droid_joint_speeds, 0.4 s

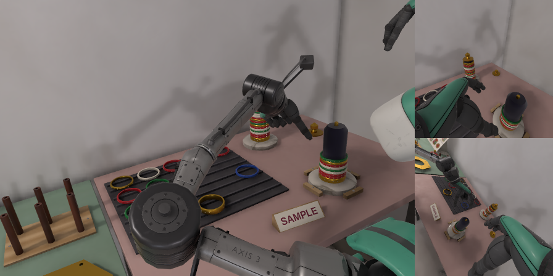R joints 159 51 -65 92 -67 111 -154, 420 -198 365, 0 -1 -100, 87 50 -1, 96, tips 15 -12 123, 21 106 124, 4 106 125, -13 107 122, -28 104 102. L joints 137 51 -83 111 101 -55 62, 552 11 186, -11 -59 -80, -96 27 -7, 85, tips 15 3 125, 24 -97 126, 6 -97 126, -10 -40 66, -21 -39 59. Torso joints 56. Base. Camera -43 504 507, 84 -35 -41, -41 -91 -9

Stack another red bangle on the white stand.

[0.00, 0.00, 0.00, 0.00, 0.00, 0.00, 0.00, 0.00, 0.000, 0.000, 0.000, 0.000, 0.000, 0.000, 0.000, 0.000, 0.000, 0.000, 0.000, 0.000, 0.000, 0.000, 0.000, -0.10, 0.48, -0.05, 0.15, -0.28, -0.04, 0.10, 0.11, 0.000, 0.000, 0.000, 0.000, 0.000, 0.000, 0.000, 0.000, 0.000, 0.000, 0.000, 0.000, 0.000, 0.000, 0.000, -0.001, 0.000, 0.000, 0.000]
